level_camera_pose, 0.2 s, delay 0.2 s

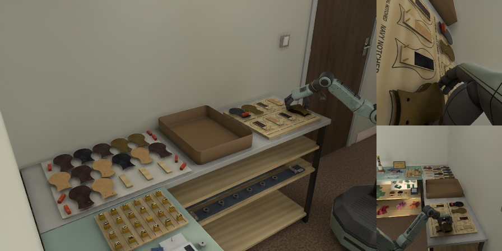R 654 826 1849, 10 88 46, -98 1 19, 82, tips 19 6 149, 31 110 150, 8 105 150, -13 49 78. Base. Camera 879, -1 45 89, 100 2 0
R664706712510588546402501519082t500500500i500500500m500500500r500500500 B500500500

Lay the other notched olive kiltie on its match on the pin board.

R664708712510588546402501519079t500501500i500499500r500500499
